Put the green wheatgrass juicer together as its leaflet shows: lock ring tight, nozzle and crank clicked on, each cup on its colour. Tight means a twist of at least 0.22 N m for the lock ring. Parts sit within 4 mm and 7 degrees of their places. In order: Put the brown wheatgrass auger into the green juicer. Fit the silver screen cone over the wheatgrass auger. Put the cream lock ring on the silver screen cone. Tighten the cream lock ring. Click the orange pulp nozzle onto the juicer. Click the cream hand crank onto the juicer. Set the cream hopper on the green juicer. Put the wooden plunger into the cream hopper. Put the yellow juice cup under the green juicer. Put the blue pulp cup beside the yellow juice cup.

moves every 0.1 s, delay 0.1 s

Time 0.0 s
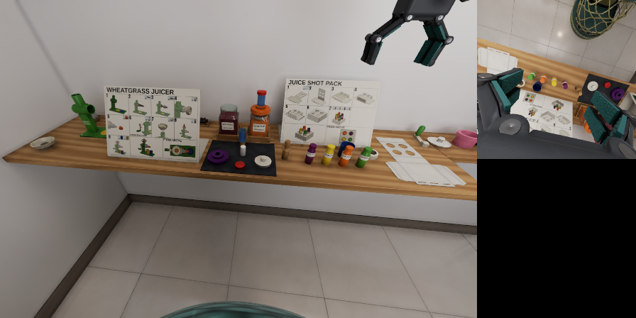C538 R595515372500600501401500512112e549445261 E507539

hold
R500498500
R500493500e500493500
R500486500e500485500
R499479500e500480500
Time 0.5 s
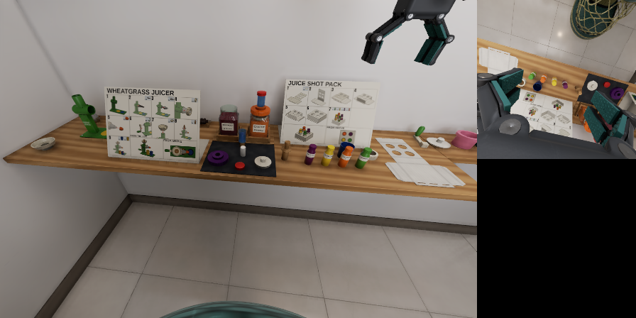C538 R595515372500600501401500512112e549445261 E507539

R499474500e500479499
R500475500e500479499
R500479499e500480500
R499481499e500480500
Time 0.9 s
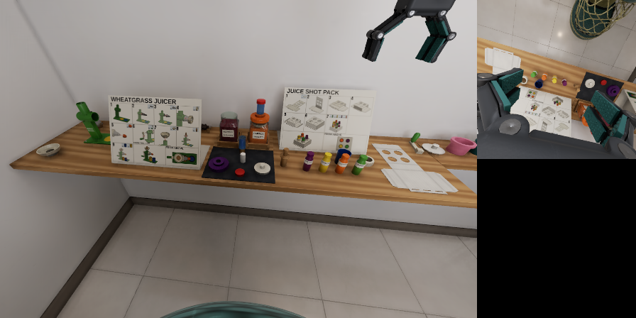C538 R595513372500600501401500512112e549446261 E507539

R499479500e500480500
R500479500e500480500
R500480500e500480500
R500481500e500480500
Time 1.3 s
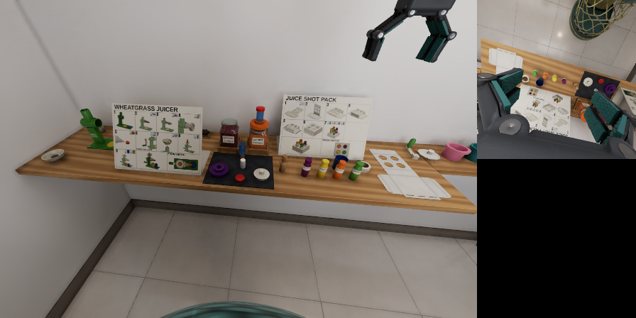C538 R595513372500600501401500512112e549446260 E507539

R499481500e500480500
R499480500e500480500
R500482500e500480500
R500488500e499482501
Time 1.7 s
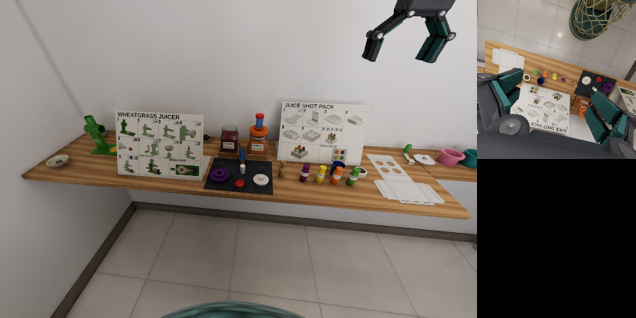C538 R595513372500600501401500512112e549446260 E507539

hold
hold
hold
hold
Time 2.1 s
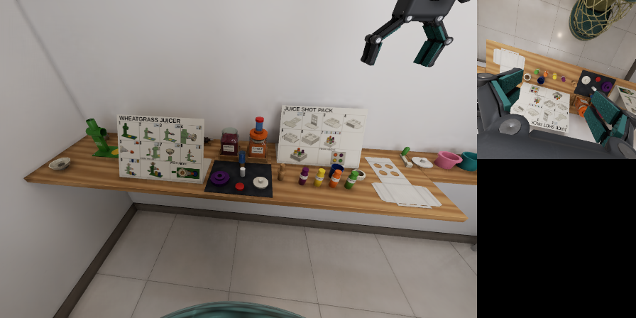C538 R595515372500600501401500512112e549445261 E507539

hold
hold
B502500505
B505500512
B509500520
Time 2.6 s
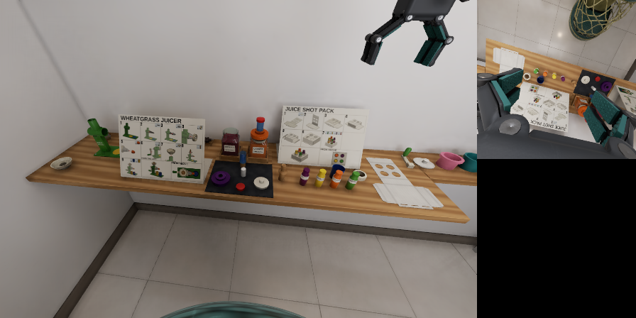C538 R595515372500600501401500512112e549445261 E507539

R498500502 B512500528
R498500502 B515501536
B518501544
B521501549
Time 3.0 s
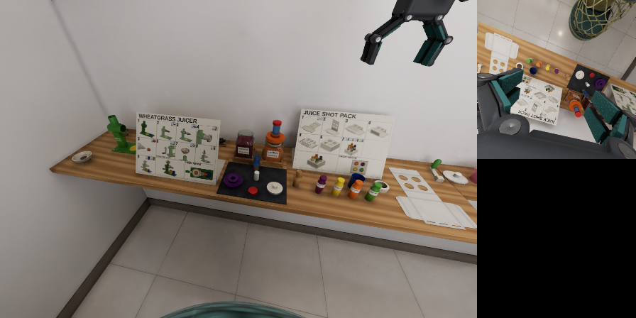C538 R594515372500600501401500512112e549445259 E507539

B524501555
R499500501 B527502562
B529502567
R497500501 B531502569
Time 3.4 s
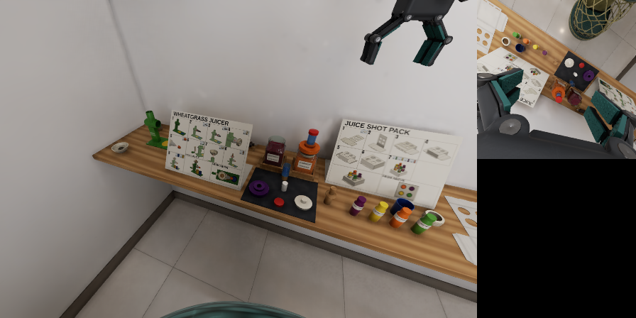C538 R594515372500600501401500512112e549445258 E507539

R498499500 B532502574
B533502577
B534503580
B534503581
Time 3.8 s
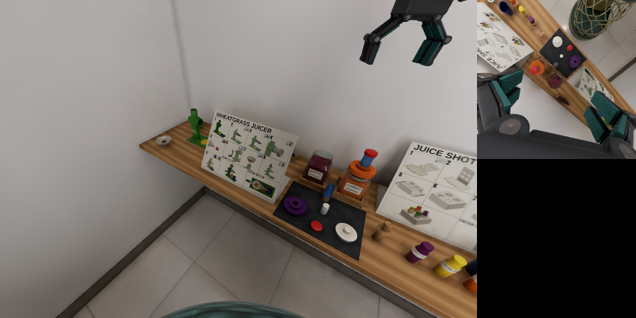C538 R594515372500600501401500512112e548445261 E507539

B535503580
B535503579
B535503579
B533503576
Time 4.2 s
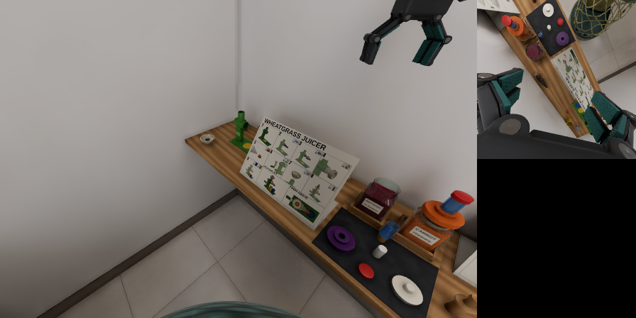C538 R594515372500600500401500512112e549445258 E507539

B532502574
B530502569
B529502567
B527502561
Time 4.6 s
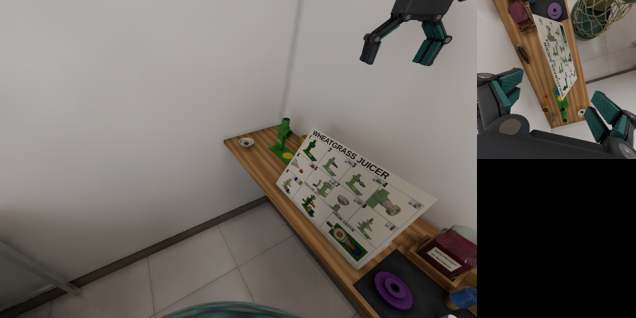C538 R594515372500600500401500512112e549445258 E507539

B524502555
R500499498 B521502549
B518501542
B515501535
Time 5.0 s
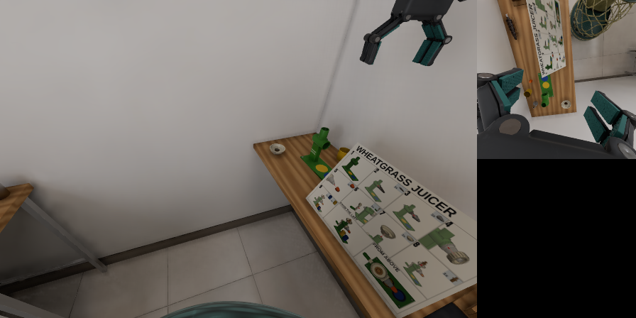C538 R594515372500600500401500512112e549445259 E507539

B512501530
R500500499 B509501521
B505501513
R502499498
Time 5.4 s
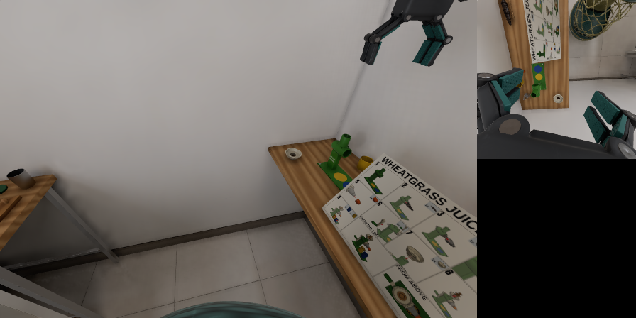C538 R594515372500600500401500512112e549445260 E507539

hold
hold
hold
hold
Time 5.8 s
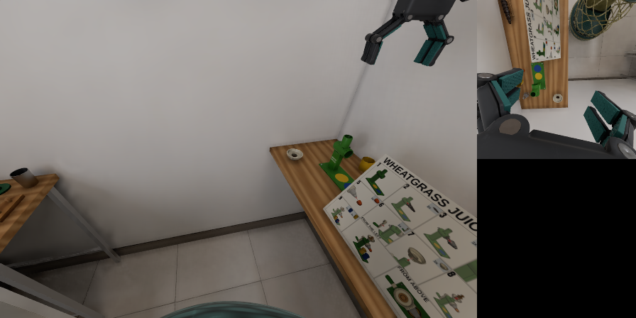C538 R595515372500600501401500512112e549445261 E507539

hold
hold
hold
R499500500
hold
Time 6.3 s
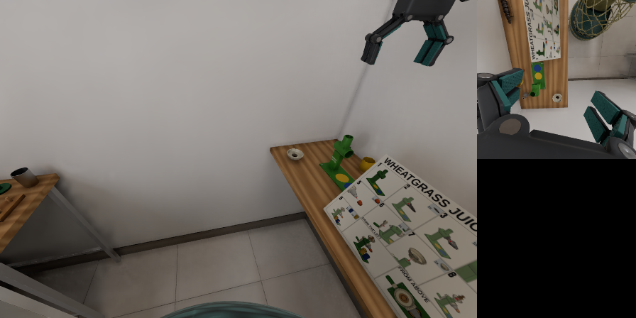C538 R595515372500600501401500512112e549445261 E507539

B500500500 E497500
E480498
E450495
E417492
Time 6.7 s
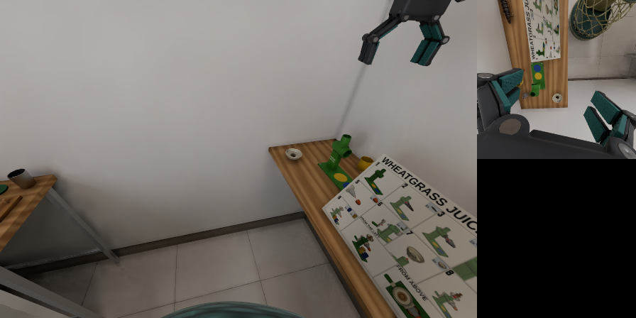C538 R591515374500600501401500510112e548445262 E506539

E390490
E377488
E381488
E401490
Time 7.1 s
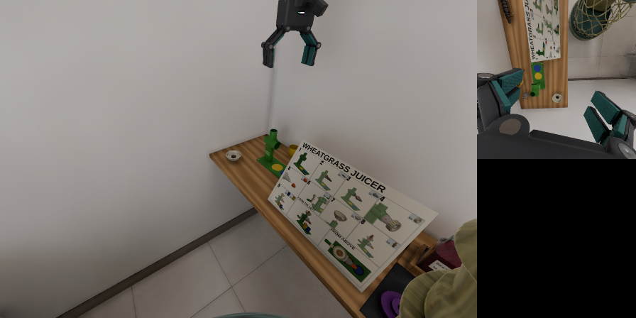C536 R524516398500600501405500469112e531446278 E482536

E434494
hold
hold
hold
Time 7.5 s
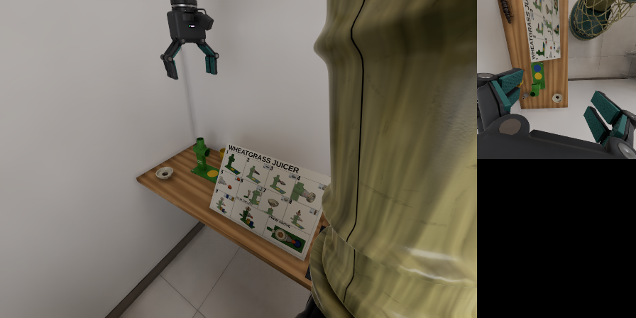C534 R465516396499600500421500438112e512447285 E462534

hold
hold
hold
R504503501e498500499
R510508503500499500500e495501497
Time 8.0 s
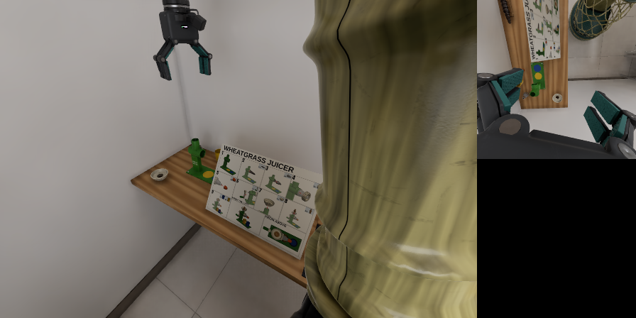C534 R463517395500600500422500437112e511447285 E461534

R518515505500497501500e496501497
R526521506501497501500e499500498
R533527508501496500500e502499500
R538531510501495501500e506499505
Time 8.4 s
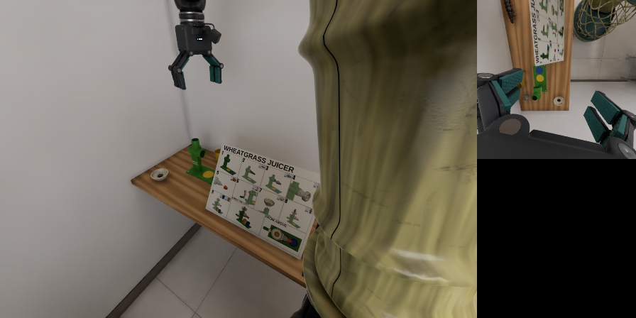C534 R472524398498600501425499434112e510447284 E461534

R540533511501495501500e511499508
R540533510501495500460e514499510
R540533510501495500460e516499512
R539532510501495501460e519499515
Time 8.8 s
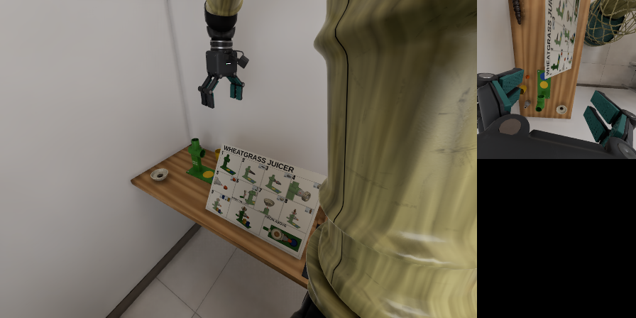C534 R490539402497600502431499428106e515447288 E461534

R539532510501495501463e519500516
R539533510502496500500e503502514
R539533510502496500500e486505514
R538532509501495500500e479508517
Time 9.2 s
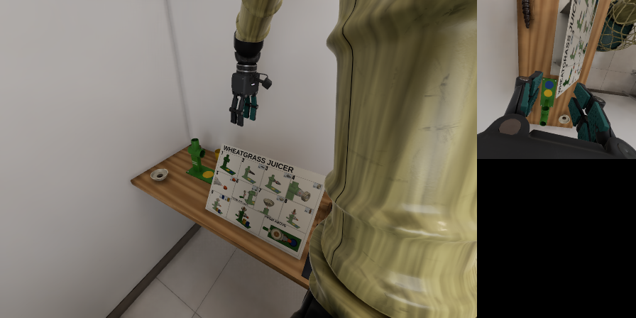C534 R507555407495600503436499423060e521447295 E461534

R538532510501495500500e481509521
R540532511501495501500e499507524
R541532511501495501500
R541533510501495500500
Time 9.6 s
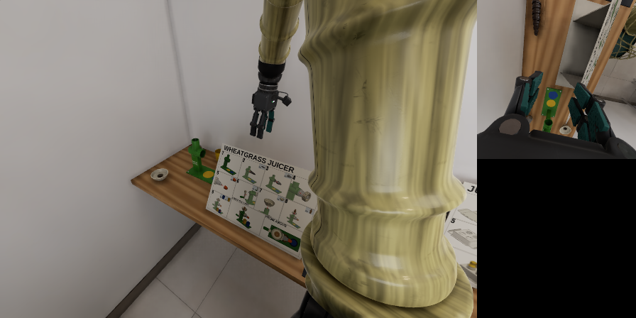C534 R525569412493600503442499418060e517450305 E461534

R539532510502495500500
R538532510502495500500
R539532510501495501500
R539532510501496501500e533512527
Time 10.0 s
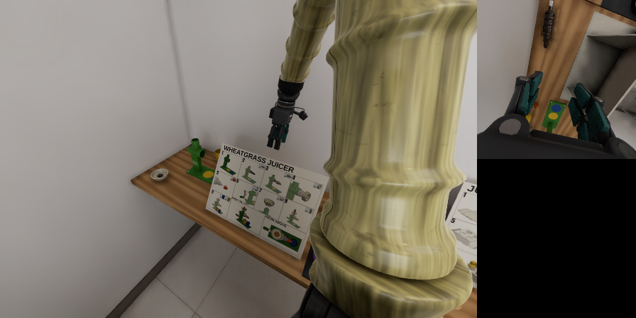C534 R543584416492600504449500414060e532453318 E461534

R536532510502496500500e529513526
R532532509502496500500e530514525
R526531507501497500500
R521532505501497500500
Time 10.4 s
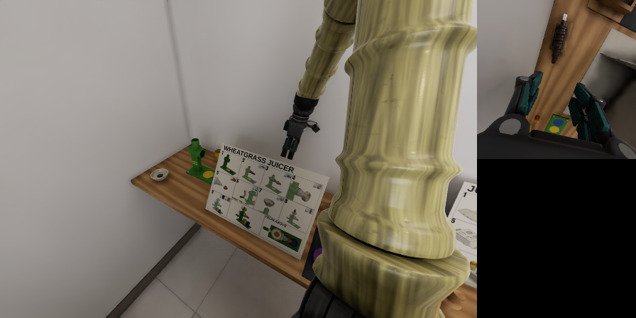C534 R558599421490599505455500411060e547459330 E461534

R512532503
R505531501
R501531499
R499531499
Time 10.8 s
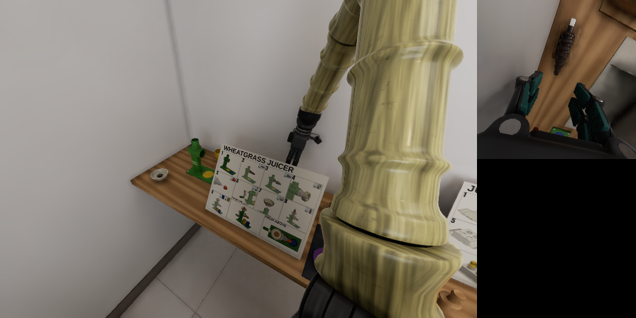C534 R563613422490599505457500410060e555465339 E461534

R499529500
R500526499
R500519499e501510513
R499512499
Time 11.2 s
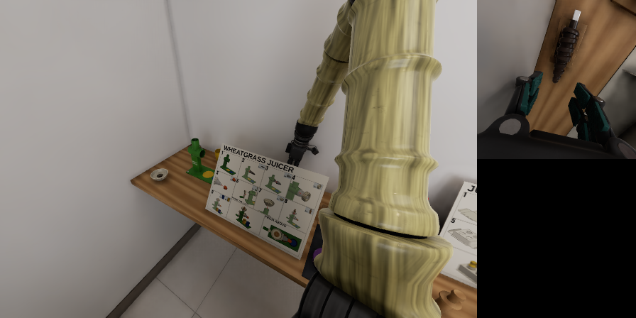C534 R563626422490599505456500410060e558472347 E461534

R499506499
hold
R500500500
hold
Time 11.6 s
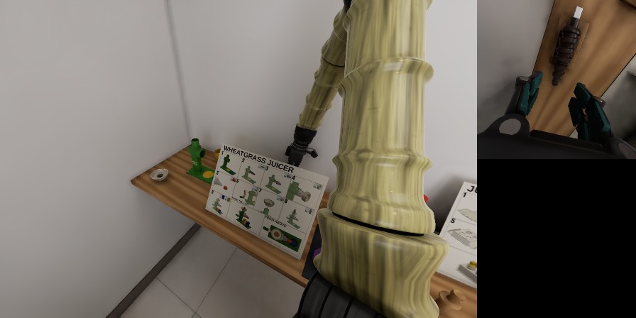C534 R563629422490599506456501410060e558474350 E461534

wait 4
R499499499
hold
hold
R500499499
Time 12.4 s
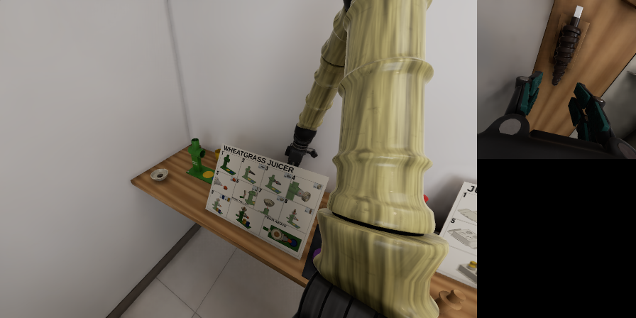C534 R563629422490599506456501410060e558473350 E461534

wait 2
R500502500
R500506500
R500511500
R500516500
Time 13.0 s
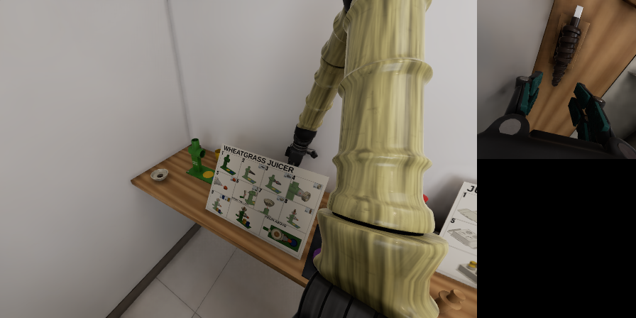C534 R563630422490599506456501410060e558474350 E461534

R500520500
R500521501
R501516500
R501510499
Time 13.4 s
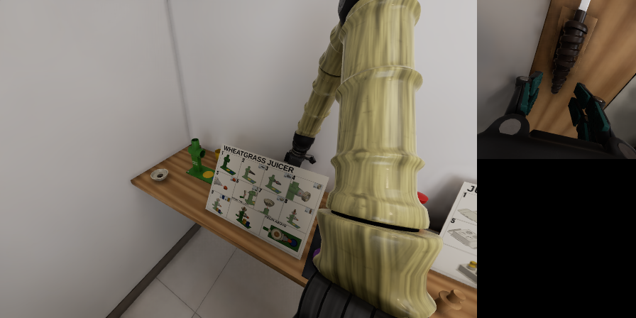C534 R564639422490599505456501410060e560479356 E461534

R500504499
R499501499
hold
R499500500500500500460
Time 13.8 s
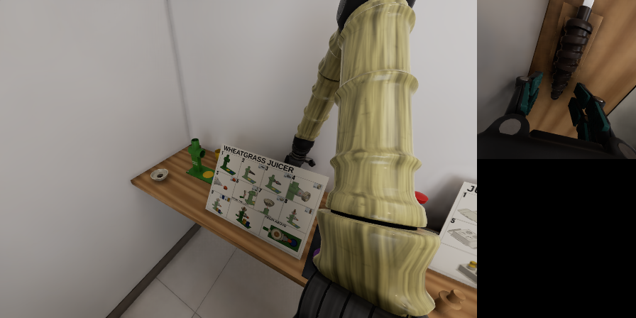C534 R564642422490599506456501410060e561481357 E461534

R500499500500500500460
R500499499500500500460
R499499499500500500466
hold
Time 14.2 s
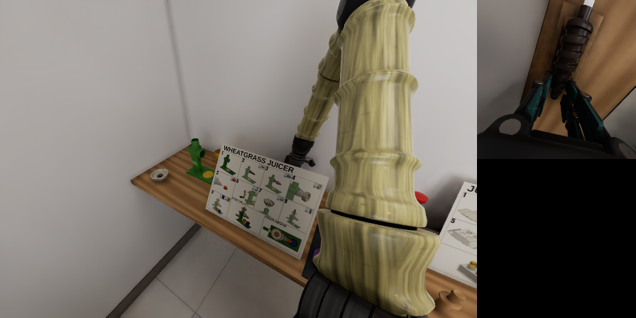C534 R564642422490599506456501410028e561481357 E461534

hold
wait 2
R500496500
R500492500
R500484499
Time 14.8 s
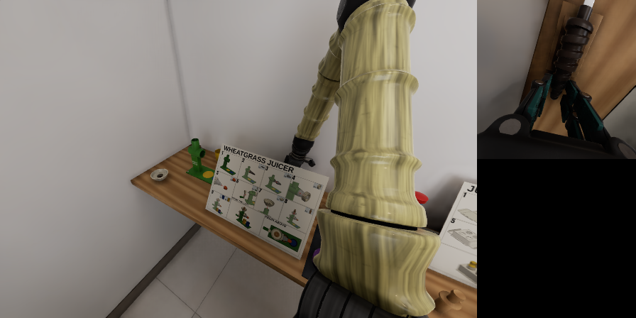C534 R564641422490599505456501410028e561481357 E461534

R499478499
R499472499
R500469499
R500468500e488483482
